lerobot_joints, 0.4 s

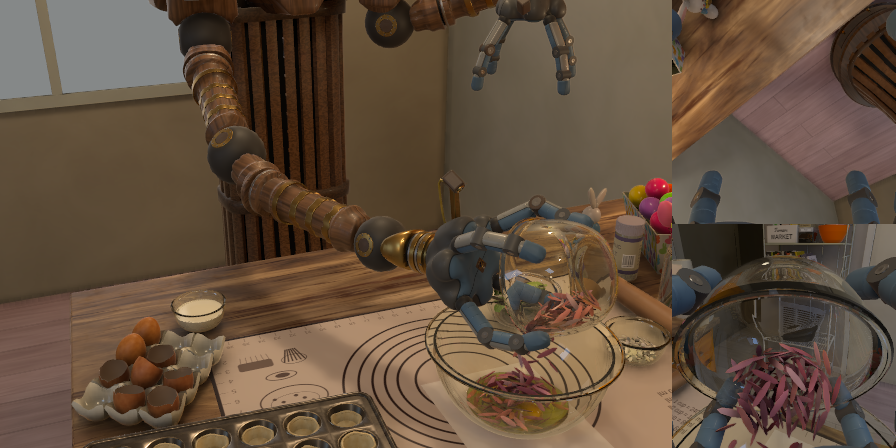R joints 14 67 -60 37 -142 -10 -29, 1168 -115 211, 93 35 13, 33 -63 -70, 130, tips 0 -77 178, 75 1 179, -1 73 179, -73 0 178. L joints 53 106 -72 104 -70 102 -34, 633 246 324, 0 0 -100, 0 -100 0, 195, tips 0 110 179, 110 0 179, 0 -110 179, -110 0 179. Torso joints 302. Camera 1759 -660 614, -84 37 -39, 41 91 -3
{"right_j1.pos": 14.0, "right_j2.pos": 67.5, "right_j3.pos": -60.4, "right_j4.pos": 37.1, "right_j5.pos": -142.2, "right_j6.pos": -10.0, "right_j7.pos": -29.4, "right_grip.pos": 67, "right_thumb_x.pos": 0.0, "right_thumb_y.pos": -76.7, "right_thumb_z.pos": 178.4, "right_index_x.pos": 75.3, "right_index_y.pos": 0.7, "right_index_z.pos": 178.6, "right_middle_x.pos": -0.6, "right_middle_y.pos": 73.2, "right_middle_z.pos": 178.5, "right_ring_x.pos": -72.7, "right_ring_y.pos": 0.1, "right_ring_z.pos": 178.5, "left_j1.pos": 52.6, "left_j2.pos": 106.3, "left_j3.pos": -72.2, "left_j4.pos": 104.0, "left_j5.pos": -69.6, "left_j6.pos": 102.4, "left_j7.pos": -33.8, "left_grip.pos": 100, "left_thumb_x.pos": 0.0, "left_thumb_y.pos": 109.8, "left_thumb_z.pos": 178.8, "left_index_x.pos": 109.9, "left_index_y.pos": 0.0, "left_index_z.pos": 178.8, "left_middle_x.pos": 0.0, "left_middle_y.pos": -109.9, "left_middle_z.pos": 178.8, "left_ring_x.pos": -109.8, "left_ring_y.pos": 0.0, "left_ring_z.pos": 178.8, "t1.pos": 301.6}

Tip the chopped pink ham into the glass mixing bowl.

{"right_j1.pos": 13.6, "right_j2.pos": 65.7, "right_j3.pos": -60.4, "right_j4.pos": 35.3, "right_j5.pos": -138.0, "right_j6.pos": -24.8, "right_j7.pos": -34.1, "right_grip.pos": 59, "right_thumb_x.pos": 0.0, "right_thumb_y.pos": -49.2, "right_thumb_z.pos": 174.6, "right_index_x.pos": 34.5, "right_index_y.pos": 0.0, "right_index_z.pos": 170.6, "right_middle_x.pos": 0.2, "right_middle_y.pos": 34.0, "right_middle_z.pos": 170.6, "right_ring_x.pos": -33.7, "right_ring_y.pos": 0.0, "right_ring_z.pos": 170.5, "left_j1.pos": 52.7, "left_j2.pos": 106.3, "left_j3.pos": -72.2, "left_j4.pos": 104.1, "left_j5.pos": -69.7, "left_j6.pos": 102.4, "left_j7.pos": -33.7, "left_grip.pos": 100, "left_thumb_x.pos": 0.0, "left_thumb_y.pos": 109.8, "left_thumb_z.pos": 178.8, "left_index_x.pos": 109.9, "left_index_y.pos": 0.0, "left_index_z.pos": 178.8, "left_middle_x.pos": 0.0, "left_middle_y.pos": -109.9, "left_middle_z.pos": 178.8, "left_ring_x.pos": -109.8, "left_ring_y.pos": 0.0, "left_ring_z.pos": 178.8, "t1.pos": 302.2}
